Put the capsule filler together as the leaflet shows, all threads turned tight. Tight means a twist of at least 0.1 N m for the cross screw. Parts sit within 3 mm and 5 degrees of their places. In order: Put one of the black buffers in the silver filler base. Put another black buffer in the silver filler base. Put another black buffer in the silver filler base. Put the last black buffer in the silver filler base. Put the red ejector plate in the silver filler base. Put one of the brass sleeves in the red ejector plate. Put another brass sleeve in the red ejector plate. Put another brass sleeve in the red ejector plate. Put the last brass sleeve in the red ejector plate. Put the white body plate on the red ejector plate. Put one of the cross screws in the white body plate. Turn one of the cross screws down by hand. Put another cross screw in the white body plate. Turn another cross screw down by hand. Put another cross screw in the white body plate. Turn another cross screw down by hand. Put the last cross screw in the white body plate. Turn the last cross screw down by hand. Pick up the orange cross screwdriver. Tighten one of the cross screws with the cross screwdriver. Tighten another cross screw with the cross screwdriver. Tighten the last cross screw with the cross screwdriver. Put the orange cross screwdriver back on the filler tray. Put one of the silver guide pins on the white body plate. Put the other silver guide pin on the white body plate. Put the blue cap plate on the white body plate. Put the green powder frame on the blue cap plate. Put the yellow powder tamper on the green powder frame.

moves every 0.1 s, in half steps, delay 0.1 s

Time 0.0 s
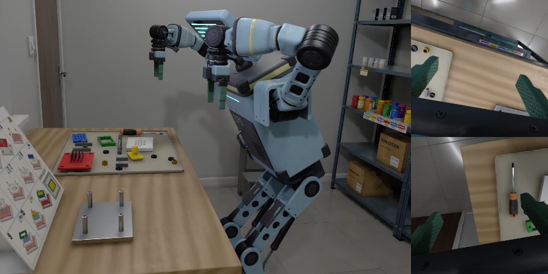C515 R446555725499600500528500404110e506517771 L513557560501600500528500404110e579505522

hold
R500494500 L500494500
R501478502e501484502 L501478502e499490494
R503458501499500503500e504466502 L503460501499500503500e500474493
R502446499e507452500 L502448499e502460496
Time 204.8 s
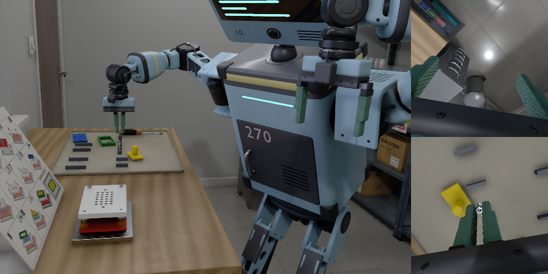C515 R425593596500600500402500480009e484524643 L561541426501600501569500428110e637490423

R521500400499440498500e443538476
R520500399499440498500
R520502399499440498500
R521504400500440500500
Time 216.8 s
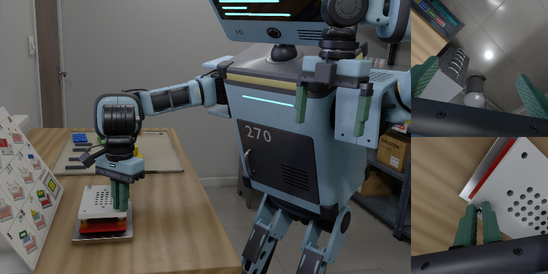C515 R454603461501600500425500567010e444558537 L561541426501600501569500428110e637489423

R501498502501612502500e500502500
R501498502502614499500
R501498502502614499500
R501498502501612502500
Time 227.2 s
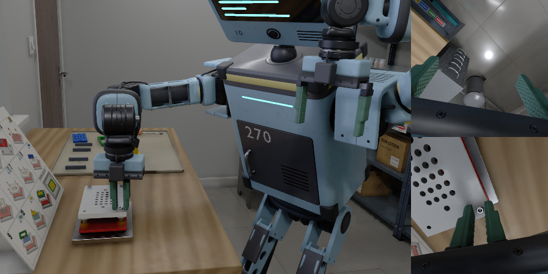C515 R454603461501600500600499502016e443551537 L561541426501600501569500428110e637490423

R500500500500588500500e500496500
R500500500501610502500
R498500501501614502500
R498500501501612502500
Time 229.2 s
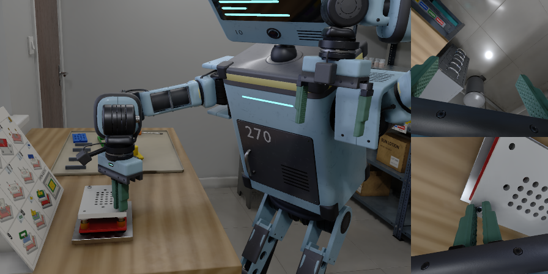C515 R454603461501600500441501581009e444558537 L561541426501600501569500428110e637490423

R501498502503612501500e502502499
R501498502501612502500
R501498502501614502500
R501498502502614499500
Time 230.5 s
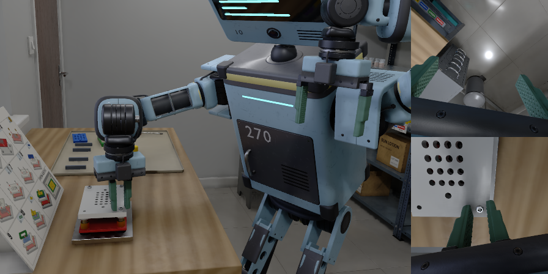C515 R454603461501600500590499543021e445562536 L561541426501600501569500428110e637490423

R499466505
R494446520500494500500e485466514
R491440538500482500500e474448534
R484456566500466500500e466446567
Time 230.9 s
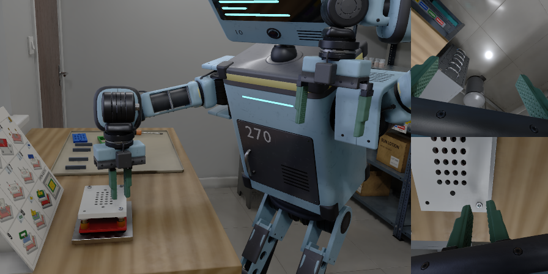C515 R454594464501600500589499546021e444559537 L561541426501600501569500428110e637490423

R480482590500450500500e467462588
R478502602500442500500
R477508608501442497500
R477510608501442497500
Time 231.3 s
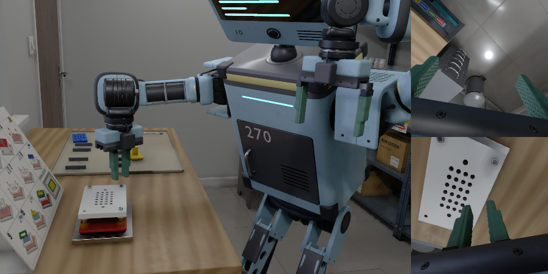C515 R450591483500600500566500575021e437551555 L561541426501600501569500428110e637490422

R477510608500442500500
R477510608500442500500
R477508608500444500500
R477510608502444499500
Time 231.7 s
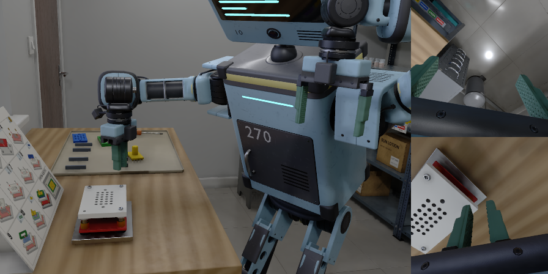C515 R444593509500600500524500597021e437551585 L561541426501600501569500428110e637490422

R477508608502442499500
R477508608500442500500
R477510608499442498500
R477510608500442500500
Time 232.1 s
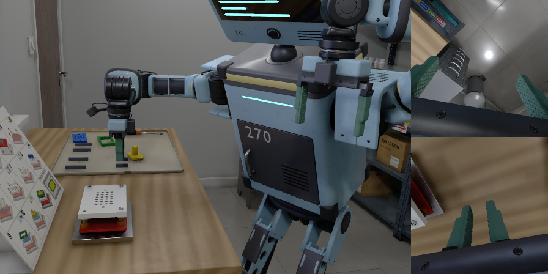C515 R439595533500600500481500598021e445548609 L561541426501600501569500428110e637490422

R477510608500442500500
R477508605500442500500
R476510606500442500500
R477510608500442500500
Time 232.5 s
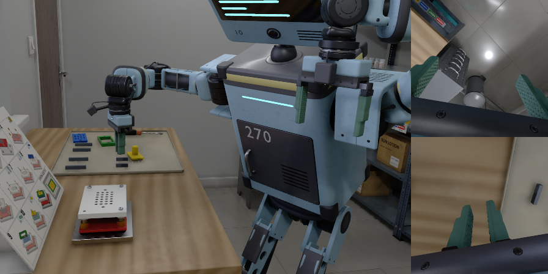C515 R434597556500600500442500582021e459541629 L561541426501600501569500428110e637490423

R477510608500442500500e572470561
R477508608499442498500e569478552
R476508606499442498500e564482543
R474508607500440500500
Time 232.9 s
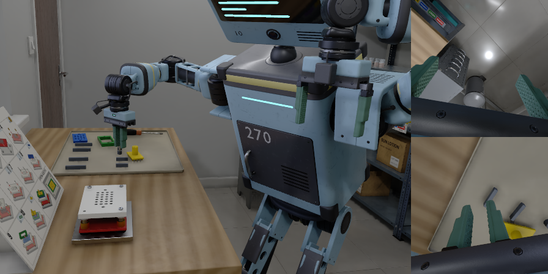C515 R429599579501600499414501551021e475535641 L561540426500600501569500428110e638490423

R477512608500440500503
R477510608500442500500
R477510608500442500500e545490520
R477510608500442500500e538498517
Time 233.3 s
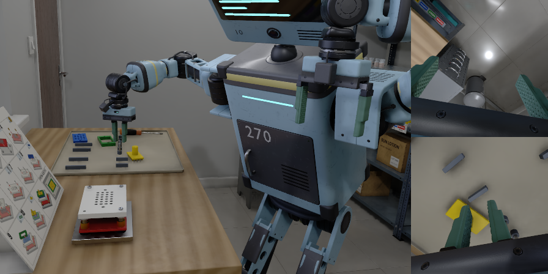C515 R424601600501600500401501515024e483532645 L561541426501600501569500428110e637490422

R477508608500442500500e532500514
R477508608500442500500e522500510
R476510606500442500500e516504507
R477510601501444502500
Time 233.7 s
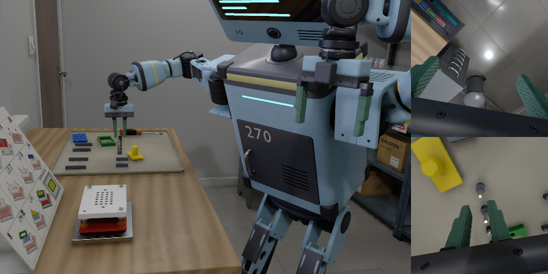C515 R420603623501600500404501473024e490531648 L561541426501600501569500428110e637490423

R481508591501448502500
R484506570500460500500
R489504547500474500500
R495502522500486500500
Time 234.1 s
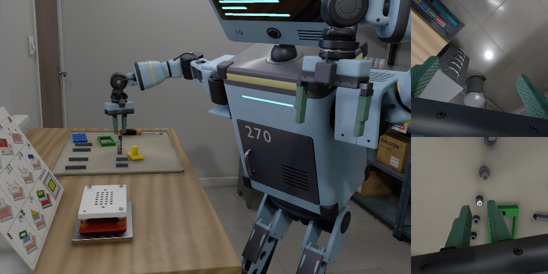C515 R416605641501600500418500443024e490532648 L561541426501600501569500428110e637490423

R498500508
hold
hold
R499516498
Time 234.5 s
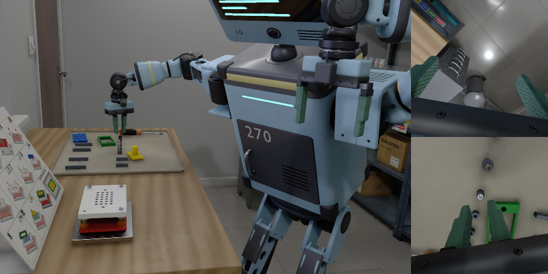C515 R415605643501600500420500440024e490533648 L561541426501600501569500428110e637490423

R499534498
R499546498e492514498
R500548500e492516498
R500536500
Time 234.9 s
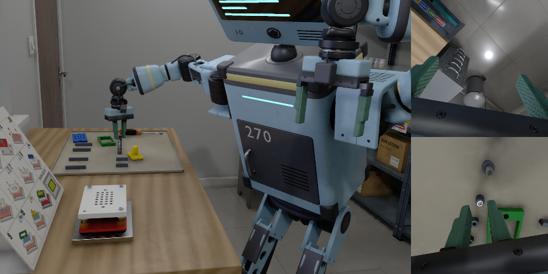C515 R415614642501600500420500440024e488535647 L561541426501600501569500428110e637490423

R501520502
R500508500
hold
hold
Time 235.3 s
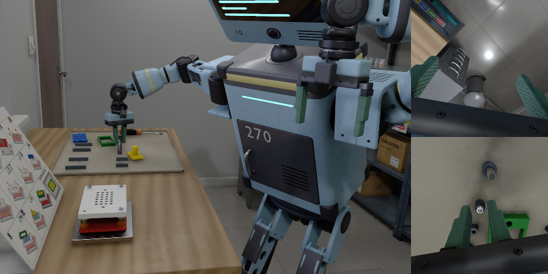C515 R415617643500600500420500440024e487536647 L561541426501600501569500428110e637490423

R500500500500500500477
hold
hold
hold
hold
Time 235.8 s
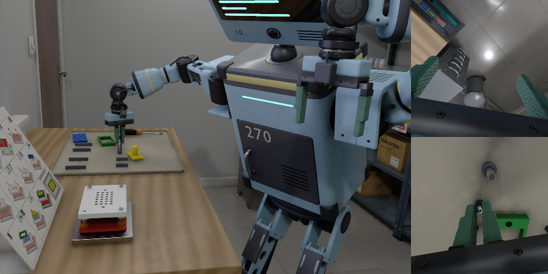C515 R415617643500600500420500440010e487536647 L561541426501600501569500428110e637490423

hold
R500482500
R501462497
R502436492
R502418480500498500500e515488505
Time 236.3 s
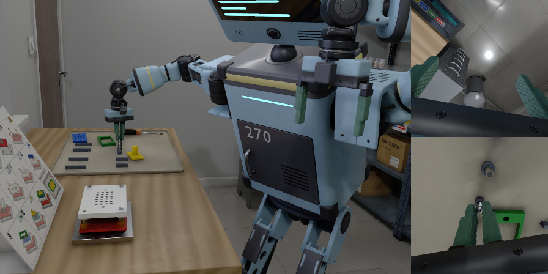C515 R415609642500600500420500440010e489533648 L561541426501600501569500428110e637490423

R504428446500484500500
R507450416500470500500
R511476395500462500500
R511492388499462498500
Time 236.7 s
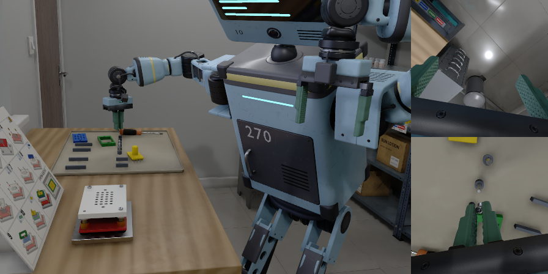C515 R416598629500600500430500429010e491532648 L561541426501600501569500428110e637490423

R511498388499462498500e469510488
R511498388499462498500e463512485
R511498388500464500500e459512483
R511498388500464500500e452514478
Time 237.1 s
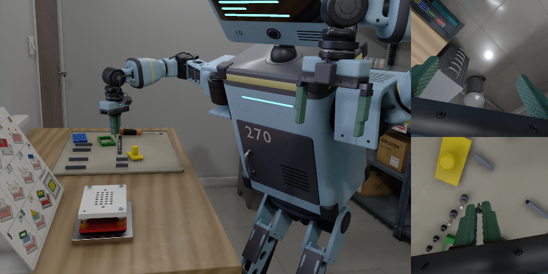C515 R419597605500600501453501412010e485533646 L561541426501600501569500428110e637490422

R510500386497464499500e446518472
R511500388497464499500e443520467
R512500389499464498500
R511498388500462500500
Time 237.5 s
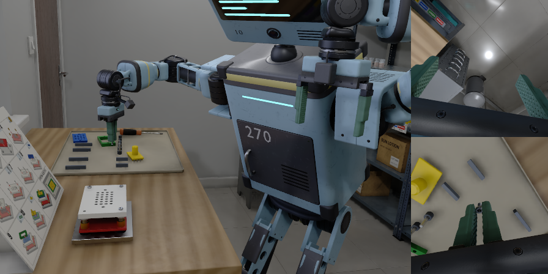C515 R421597580500600500478500402010e473536640 L561541426501600501569500428110e637490423

R511498388500462500500
R511498388500464500500
R511500388497464499500
R511500388498464501500
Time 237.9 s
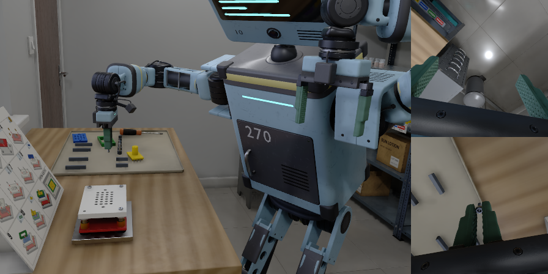C515 R424596553500600500509500400010e455543624 L561541426501600501569500428110e637490423

R511498388500464500500
R511498388500464500500
R511498388500462500500e452518405
R512498389498464501500
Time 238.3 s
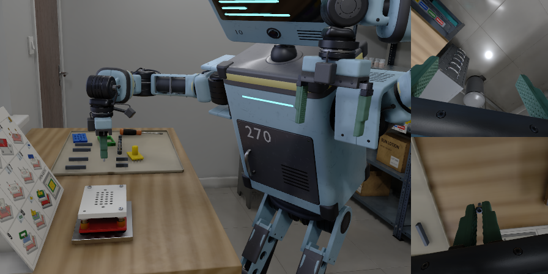C515 R426596529501600501536500407010e443548603 L561541426501600501569500428110e637490423

R511498388498464501500
R511498388500464500500
R511498388500464500500
R511498388497464499500
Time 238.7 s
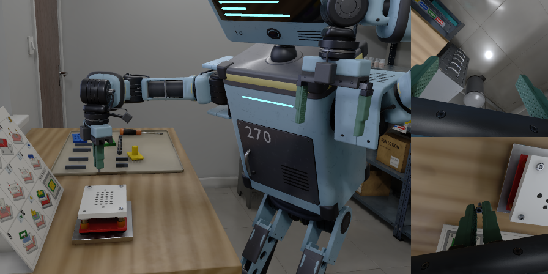C515 R429595504501600501560500420010e436551580 L561541426501600501569500428110e637490423

R511500388498462501500
R511500388498462501500
R511498388498464501500
R511498388498464501500
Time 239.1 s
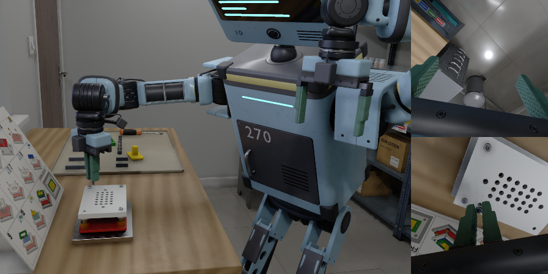C515 R431595480501600500580500439010e437552556 L561541426501600501569500428110e637490423

R511498395500466500500
R510498405500468500500
R506500426498476501500
R505498450498484501500
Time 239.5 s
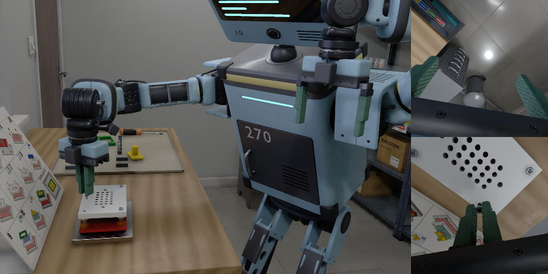C515 R434595460501600501591500459010e443550536 L561541426501600501569500428110e637490423

R502498476
R500500493498498501500
hold
hold
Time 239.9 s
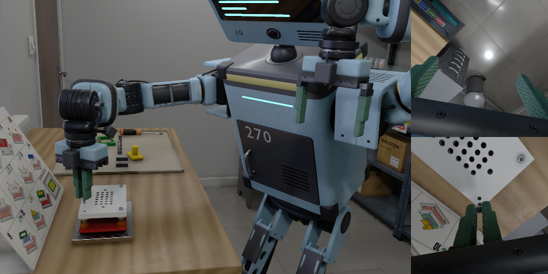C515 R434595457500600500593500462010e445549533 L561541426501600501569500428110e637490423

R500508500500486500500
R501514502500474500500
R499518503502480499500
R499518503
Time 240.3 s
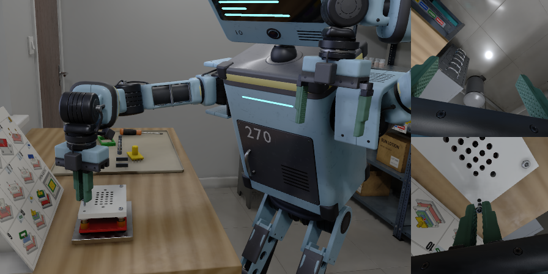C515 R434597457500600500597500474010e444550533 L561541426501600501569500428110e637490423

R500520500500498500500
R500518500
R500518500
R500518500
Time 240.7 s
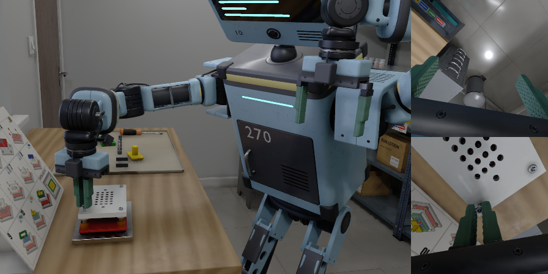C515 R434601457500600500597500475010e445552533 L561541426501600501569500428110e637490423

R500512500
hold
hold
R500502500500548500500
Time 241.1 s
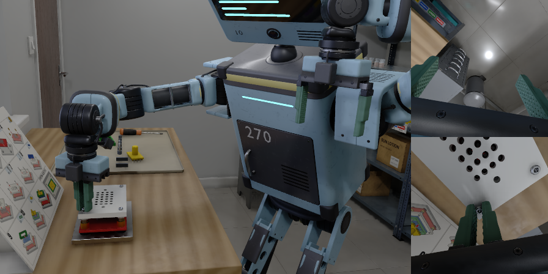C515 R434602457500600500597500475010e445553533 L561541426501600501569500428110e637490423

R500502500500594500500
R500502500500610500500
R500502500503612501500
R500502500503614501500
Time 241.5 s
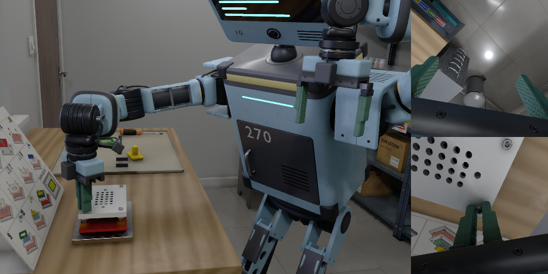C515 R434602457500600500554500416010e445554533 L561541426501600501569500428110e637490423

R498502501500614500500
R498502501500614500500
R498502501501614502500
R498502501501614502500
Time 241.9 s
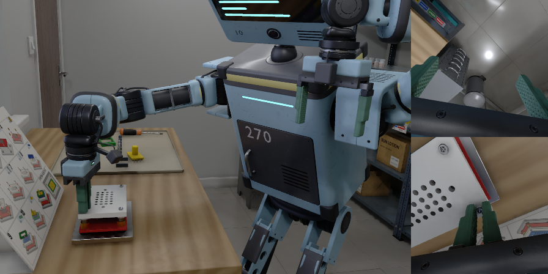C515 R434602457501600500473500404010e445555533 L561541426501600501569500428110e637490423

R498502501503612501500
R498502501503612501500
R499502503501614502500
R499502503500614500500
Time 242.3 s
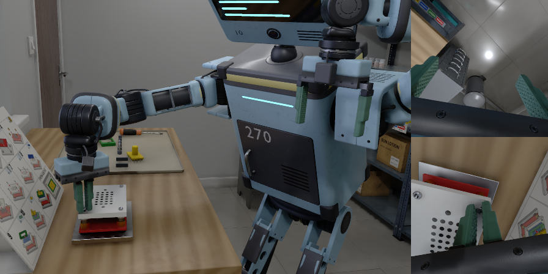C515 R434602456500600500410500455010e446557532 L561541426501600501569500428110e637490423

R499500503500614500500
R499500503503612501500
R499500503503612501500
R499500503503612501500
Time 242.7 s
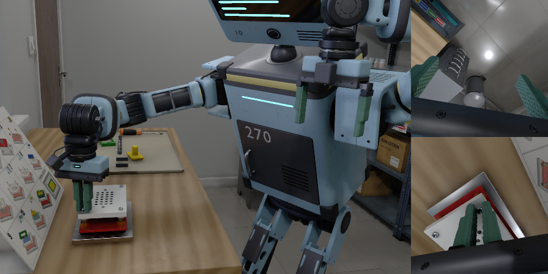C515 R434603456500600500404500527010e446558532 L561541426501600501569500428110e637490423

R499500503500614500500
R501500502500614500500
R501500502503612501500
R501500502503612501500
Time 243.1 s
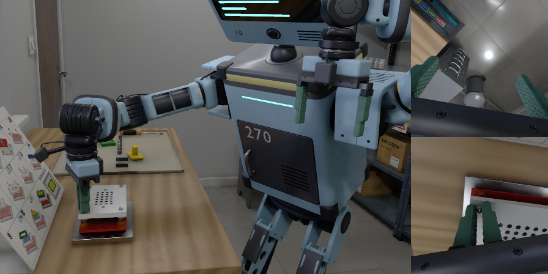C515 R434603457500600500465500594010e447561532 L561541426501600501569500428110e637490423

R501500502502614499500
R501500502500614500500
R501500502501612502500
R501500502502612499500
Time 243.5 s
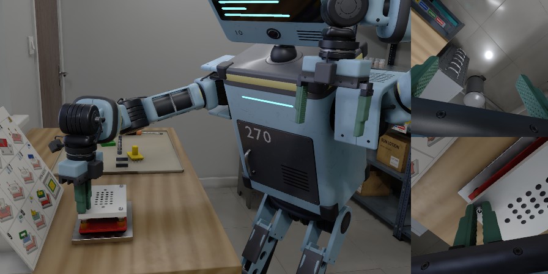C515 R434603457500600500537500593010e447562532 L561541426501600501569500428110e637490423

R501500502500614500500
R500500500500614500500
R500500500502598499510
R500500500500520500506
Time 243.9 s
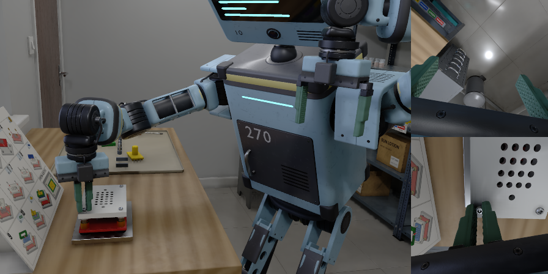C515 R434603457500600500593500536012e449565531 L561541426501600501569500428110e637490423

R500500500500436500500
R500498500500394500500
R500500500500386500500
R500500500499388498500
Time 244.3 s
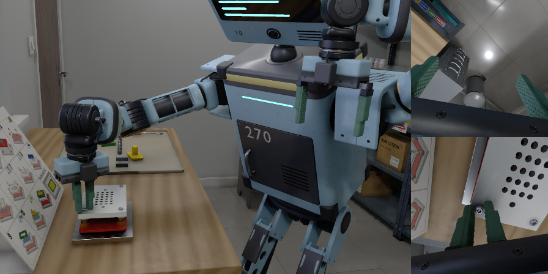C515 R434603457500600500561500579016e448563531 L561541426501600501569500428110e637490423

R500500500499388498500
R500500500500386500500e498494501
R500500500500386500500
R502500499499388498500
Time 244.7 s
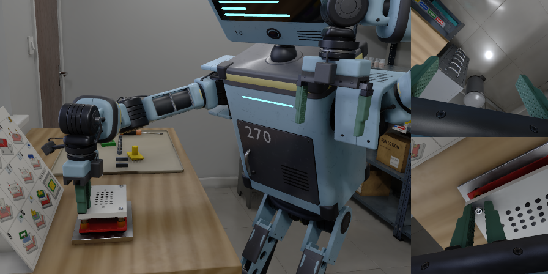C515 R434603457500600500492500600016e447561532 L561541426501600501569500428110e637490423

R500500500499388498500
R500500500497388499500
R500500500497388499500
R498500501500386500500
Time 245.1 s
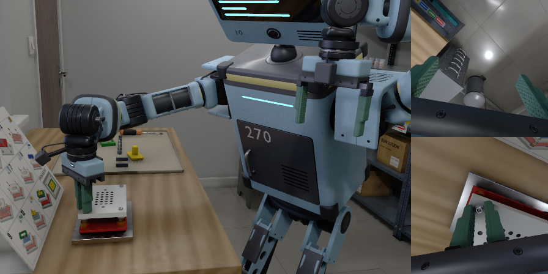C515 R434603457501600500415501553016e446559532 L561541426501600501569500428110e637490423

R500500500500386500500
R500500500499388498500
R500500500499388498500
R500500500500386500500
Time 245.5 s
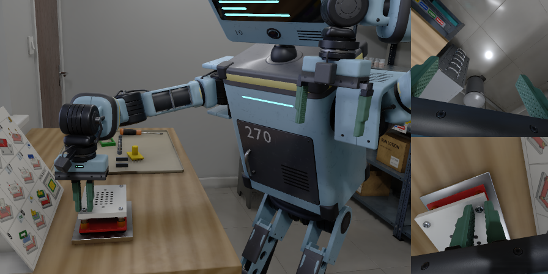C515 R434603457501600500402501482016e446557533 L561541426501600501569500428110e637490423

R500500500500386500500
R500500500499388498500
R500500500499388498500
R500500500499386498500
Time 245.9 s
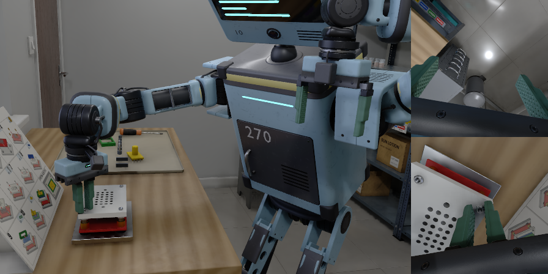C515 R434603457500600500447501415016e445555533 L561541426501600501569500428110e637490423

R500500500499386498500
R500500500500388500500
R500500500498388501500
R500500500499386498500
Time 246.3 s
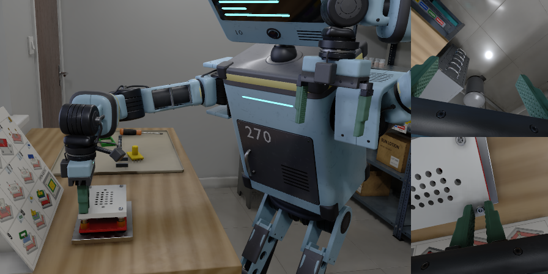C515 R434603457500600500538500407016e445553533 L561541426501600501569500428110e637490423

R498500501499386498500
R500498500500388500500
R500500500500396500500
R502500499500434500500
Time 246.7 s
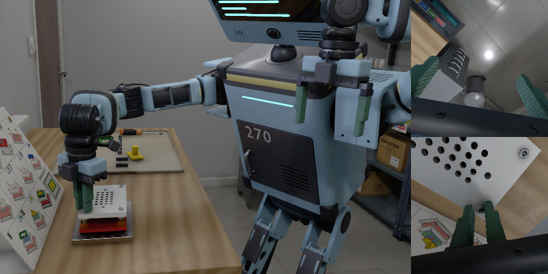C515 R434603457500600500590500456016e445552533 L561541426501600501569500428110e637490423

R500500500500474500500
hold
hold
R500500500500548500485
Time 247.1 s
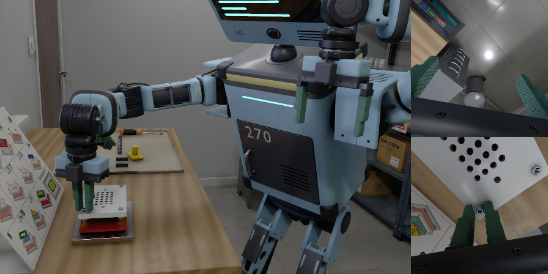C515 R434603457500600500597500475016e445552533 L561541426501600501569500428110e637490423

R500500500500594500500
R498500501500612500500
R498500501501614502500
R498500501501614502500
